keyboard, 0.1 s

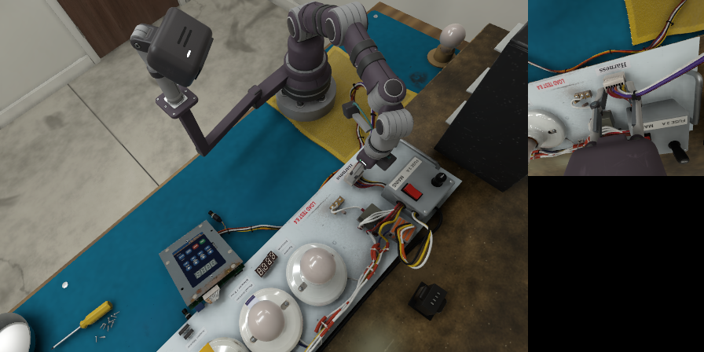R 131 587 298, -10 99 11, 72 0 70, 31. Camera 1575, -10 89 45, 99 12 0

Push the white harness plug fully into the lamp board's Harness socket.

> d1 j1 x11
